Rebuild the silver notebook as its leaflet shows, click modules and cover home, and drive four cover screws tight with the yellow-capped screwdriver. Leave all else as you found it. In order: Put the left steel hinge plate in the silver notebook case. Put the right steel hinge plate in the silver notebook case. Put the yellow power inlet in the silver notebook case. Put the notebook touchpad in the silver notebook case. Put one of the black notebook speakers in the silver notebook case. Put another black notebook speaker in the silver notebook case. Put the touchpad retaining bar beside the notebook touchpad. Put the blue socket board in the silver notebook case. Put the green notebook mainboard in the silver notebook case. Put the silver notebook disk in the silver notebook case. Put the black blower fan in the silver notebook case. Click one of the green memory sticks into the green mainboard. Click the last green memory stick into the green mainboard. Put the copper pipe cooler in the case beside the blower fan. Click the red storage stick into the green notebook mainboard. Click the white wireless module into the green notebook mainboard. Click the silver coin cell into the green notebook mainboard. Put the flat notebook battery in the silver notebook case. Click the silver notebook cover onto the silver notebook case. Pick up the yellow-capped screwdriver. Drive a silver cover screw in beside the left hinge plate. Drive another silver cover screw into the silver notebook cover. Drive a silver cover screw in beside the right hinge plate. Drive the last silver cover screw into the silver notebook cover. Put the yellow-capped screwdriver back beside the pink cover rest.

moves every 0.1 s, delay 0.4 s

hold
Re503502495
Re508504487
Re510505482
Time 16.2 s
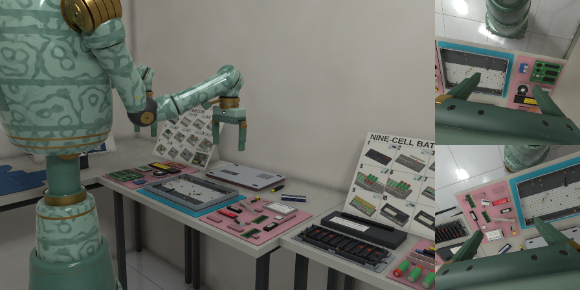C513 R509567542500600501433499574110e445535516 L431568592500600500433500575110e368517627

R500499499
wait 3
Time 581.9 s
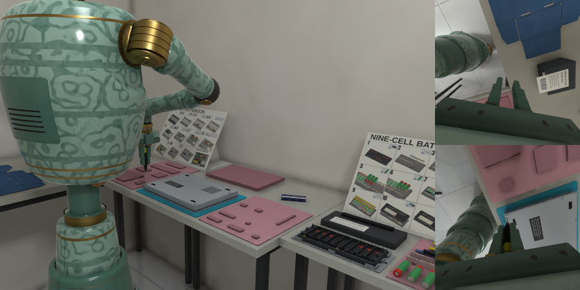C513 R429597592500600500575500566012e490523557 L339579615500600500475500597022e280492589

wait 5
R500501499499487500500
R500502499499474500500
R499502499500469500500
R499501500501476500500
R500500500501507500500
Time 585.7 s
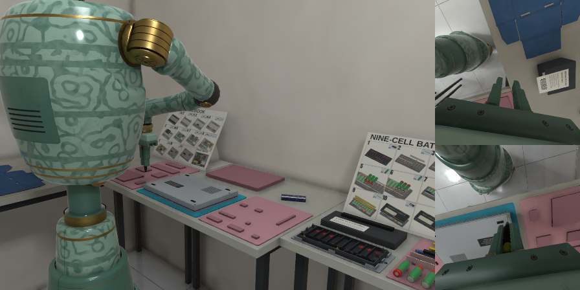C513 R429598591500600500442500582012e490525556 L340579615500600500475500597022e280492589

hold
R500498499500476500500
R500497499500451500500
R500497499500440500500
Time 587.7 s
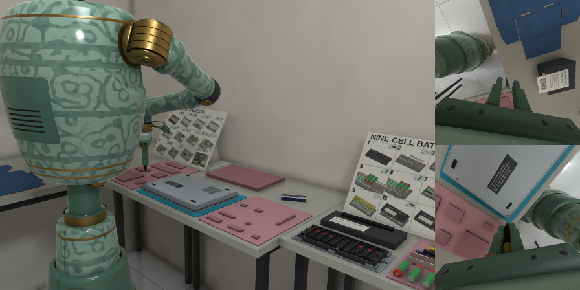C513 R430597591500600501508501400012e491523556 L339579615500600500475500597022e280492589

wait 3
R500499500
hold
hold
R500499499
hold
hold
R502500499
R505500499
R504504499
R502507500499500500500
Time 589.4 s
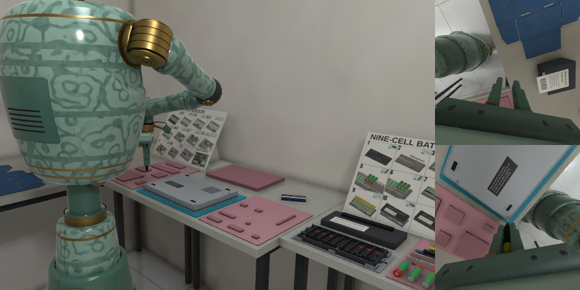C513 R431599591500600500508500400012e492524556 L340579615500600500475500597022e280492589

R500501500
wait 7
R499498499
R499495499501500500500e501501499
R497494500
R495496501
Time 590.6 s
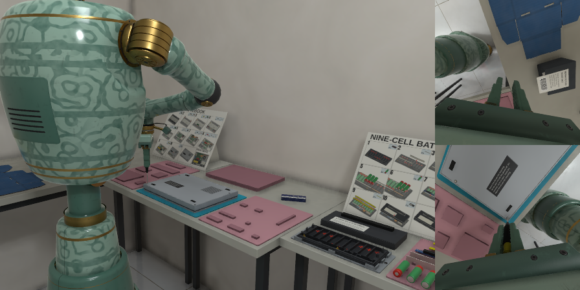C513 R431599591500600499508499400012e491524556 L339579615500600500476500597022e280492589

hold
hold
hold
hold
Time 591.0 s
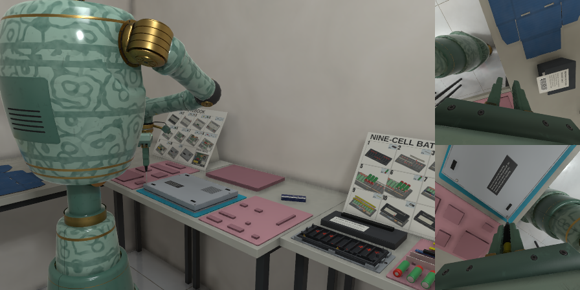C513 R430597591500600500508500400012e491524556 L340579615500600500475500597022e280492589

hold
hold
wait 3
R500500500500475500500
R500500500500450500500
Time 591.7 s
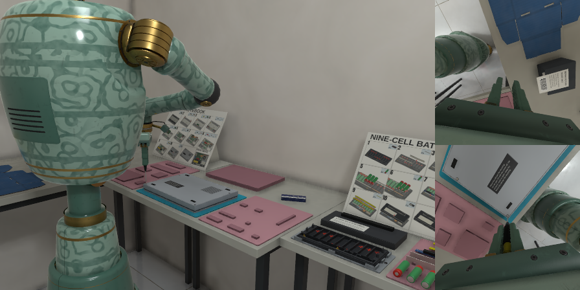C513 R430597591500600500508500400012e491524556 L339579615500600500475500597022e280492589

R500501500500440500500
R500501500500440500500
R500501500500440500500
R500500500500439500500
R499500500500439500500
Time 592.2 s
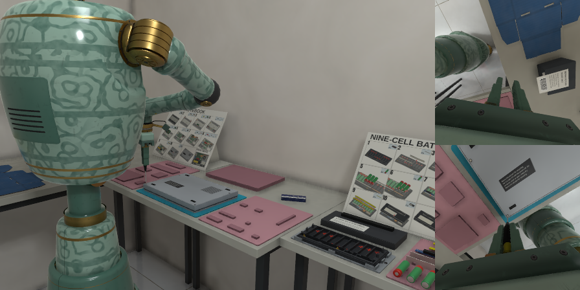C513 R430598591500600500561500421012e491524556 L339579615500600500475500597022e280492589

R499500500500440500500
R499500499500439499500
R500500499500439499500
R500501500500439500500
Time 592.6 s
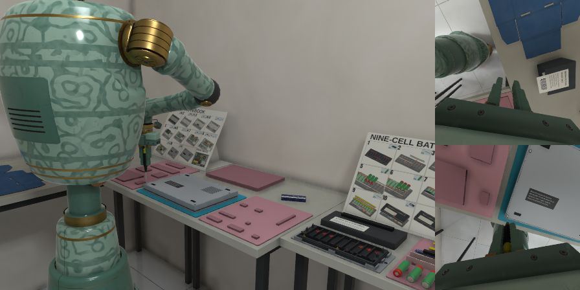C513 R430598591499600500600501497012e491524556 L339579615500600500475500597022e280492589

R500501500500448500500
R500501499500488500500
R500500499500533500500
R500500500500556500500
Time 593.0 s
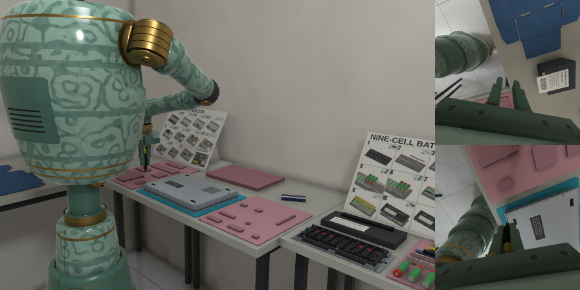C513 R429598591500600500565500576012e490524557 L339579615500600500475500597022e280492589

R501500500501562500500
R501500500501561501500
R501500500501560501500
R501500500500561501500
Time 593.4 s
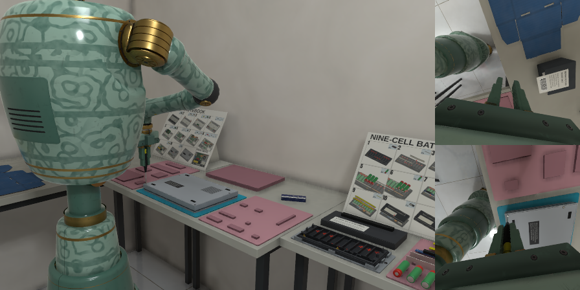C513 R429598591500600499581500558012e490524557 L339579615500600500475500597022e280492589

R500500500500561500500
R500500499500561500500
R500500499500561500500
R500500499500560501500
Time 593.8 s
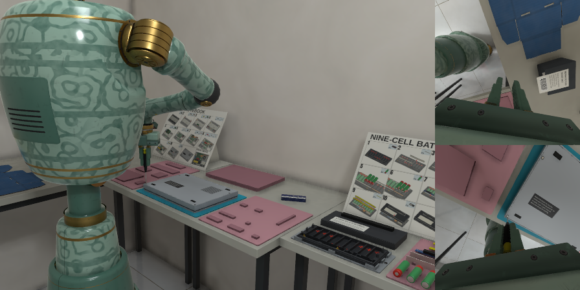C513 R430598591499600500596501473012e491524556 L340579615500600500476500597022e280492589

R500500499500561501500
R500500499500561500500
R500500499499561500500
R499500499500560500500e498504498
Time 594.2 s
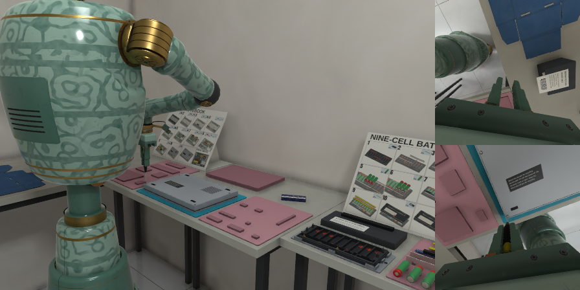C513 R430598591500600500539501408012e491524556 L339579615500600500475500597022e280492589

R499500499500560500500
R500500499500560500500
R500500499501561500500
R499500500501562500500
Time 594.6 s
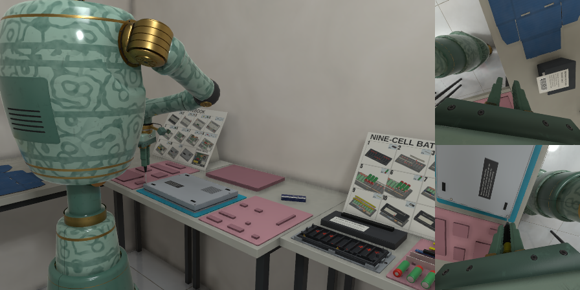C513 R429598591500600500444500417012e490525556 L339579615500600500475500597022e280492589

R499500500501561501500
R500500500501560501500
R500500500501560501500
R500500500500561501500
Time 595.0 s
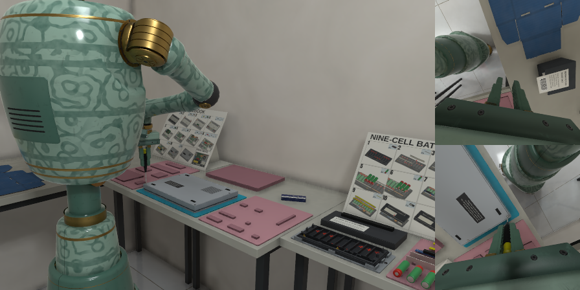C513 R429598591501600500400501492012e490525556 L339579615500600500475500597022e280492589

R500500500500557501500
R500500500500537501500
hold
hold
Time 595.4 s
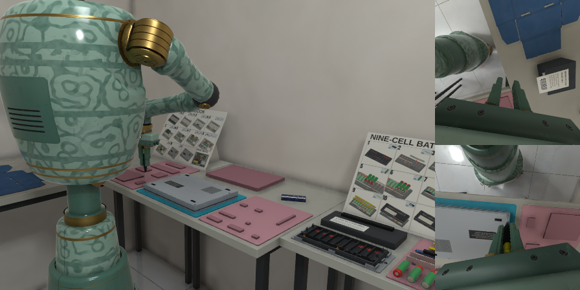C513 R429598591500600500423500563012e490526555 L339579615500600500476500597022e280492589

hold
hold
hold
R501499499500475500500
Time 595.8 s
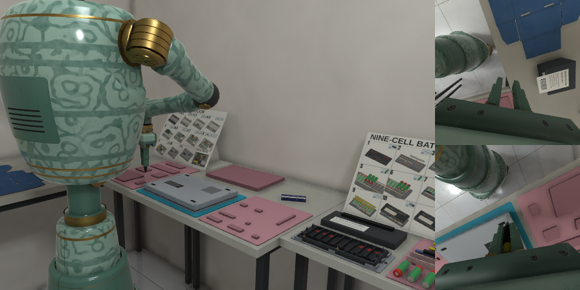C513 R429598591500600500447500585012e490526555 L339579615500600500476500597022e280492589

R501498499500451499500
R500498500500440499500
R500498500499440499500
R500498500499439499500
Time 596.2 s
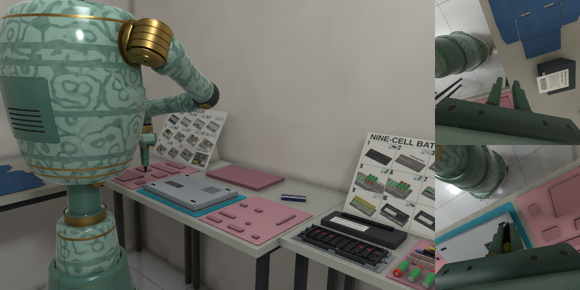C513 R429598591500600500437500577012e490526555 L339579615500600500475500597022e280492589

R500499500500440500500
R500500500500440500500
R501500500500440499500
R500499500500439499500
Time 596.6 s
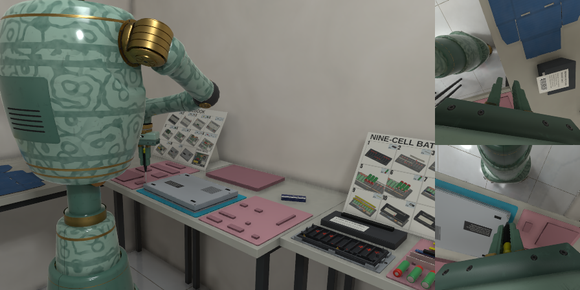C513 R429598591501600500400501500012e490525556 L339579615500600500475500597022e280492589

R500499500500439500500
R500500499500439500500
R501500500500440499500
R501500500500439499500
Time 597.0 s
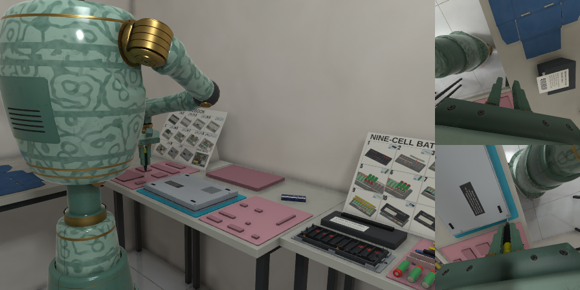C513 R430598591501600500436501423012e490524556 L339579615500600500475500597022e280492589

R500499500500439500500
R500499500500440500500e501503498
R500499501500440500500
R500500500499439499500
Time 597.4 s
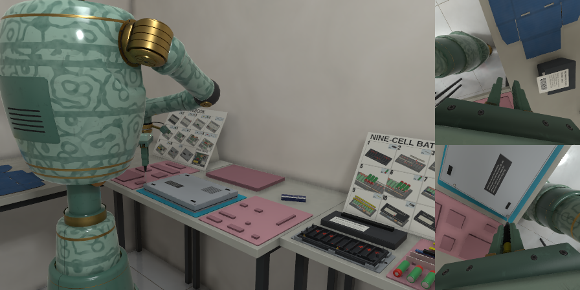C513 R430598591500600501520501402012e491524556 L340579615500600500475500597022e280492589

R500500500500439499500
R499500500500440500500
R499500500500440500500
R500499500500439500500
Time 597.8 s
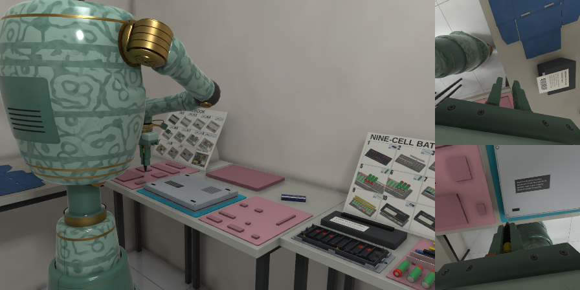C513 R430598591500600500593500464012e491524556 L340579615500600500476500597022e280492589

R500499499500443499500
R500499499500463499500
hold
R500500500
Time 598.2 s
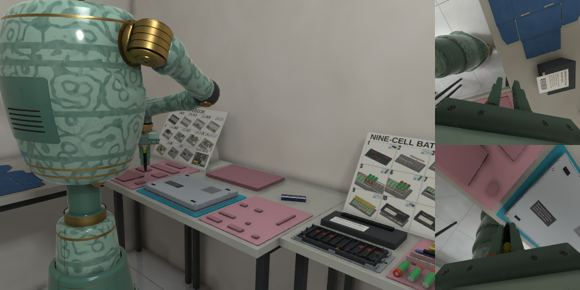C513 R429598592500600500592500539012e490524556 L339579615500600500475500597022e280492589

hold
R500500500500500500500
hold
hold
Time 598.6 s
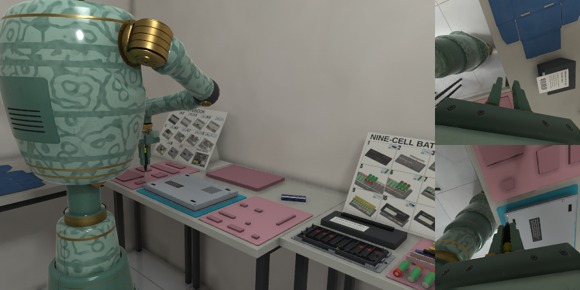C513 R429598591500600500575500567012e490524556 L339579615500600500475500597022e280492589

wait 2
R500500499500487500500
R500501499500474500500
R500502499500469500500
R500501500500476500500
R500500500500507500500
R500500500500540501500
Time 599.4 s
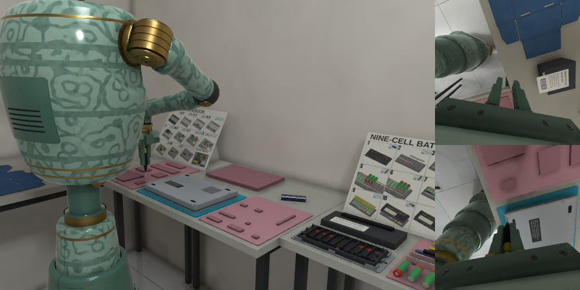C513 R429598591500600500561500579012e490524556 L339579615500600500476500597022e280492589

R500500500500557501500
R501500500500560501500
R501500500500561500500
R501500500500561500500
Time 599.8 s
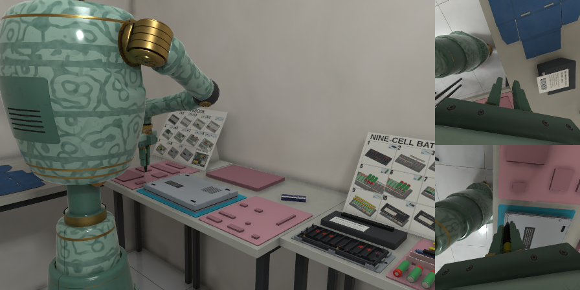C513 R429598591500600500559500581012e490524556 L339579615500600500475500597022e280492589

R500500500500560500500
R500500499500561500500
R500500499500561500500e499504498
R500500499500560500500
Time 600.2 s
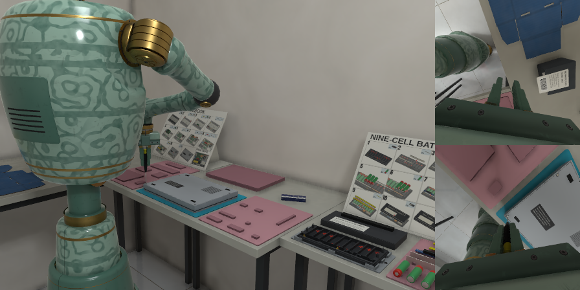C513 R430598592499600500600501506012e490524556 L339579615500600500475500597022e280492589

R500500499500561500500
R500500499500561500500
R500500499501561500500
R500500499501561500500
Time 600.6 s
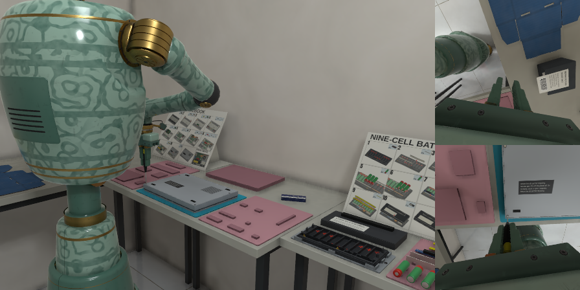C513 R430598591500600500568500427012e490526555 L339579615500600500475500597022e280492589

R500500499500561501500
R500500499500561501500
R500500499500561501500
R500500499500561501500
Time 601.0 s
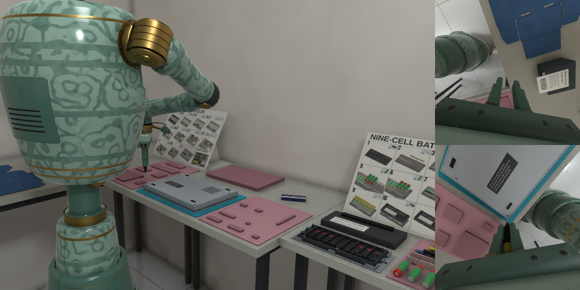C513 R430598591500600501486501401012e490526555 L339579615500600500475500597022e280492589

R500500499500561501500
R499500499500560501500
R499500500500560500500
R499500500500561500500
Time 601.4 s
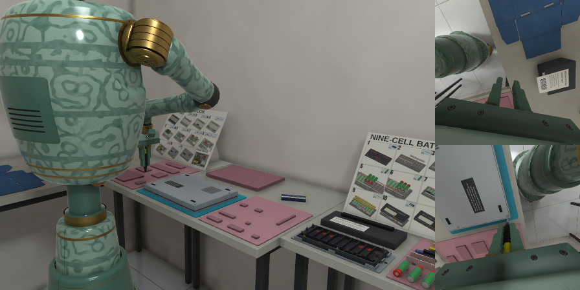C513 R430598591500600500414500449012e490526555 L339579615500600500476500597022e280492589

R500500500500561500500
R500500500500557501500
R500500500500537501500
hold
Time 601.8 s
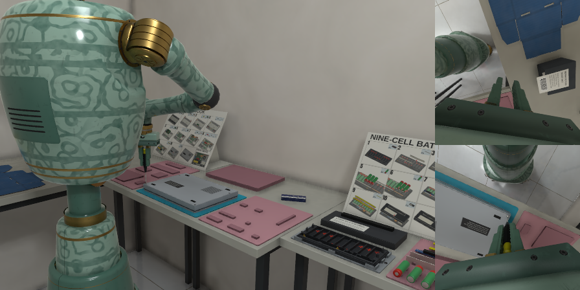C513 R429598591500600500406500534012e490527555 L339579615500600500475500597022e280492589

hold
hold
hold
R500499500500476499500
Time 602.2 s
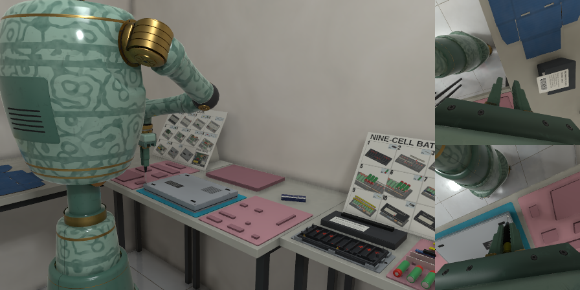C513 R429599591500600499446500584012e490527555 L340579615500600500476500597022e280492589

R500498500500451499500
R500497500500440500500
R500497499500440500500
R500499499500440499500
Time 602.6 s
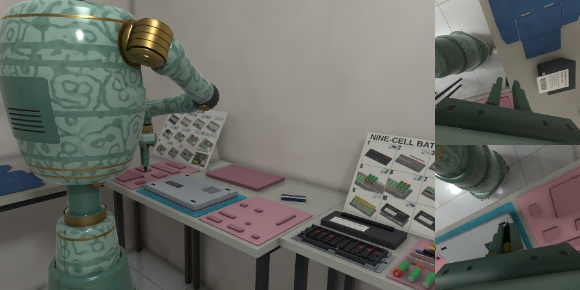C513 R429598591500600499436501577012e490527555 L340579615500600500475500597022e280492589

R501500499500440499500
R501500500500439499500
R501499500500443500500
R500499500500464500500
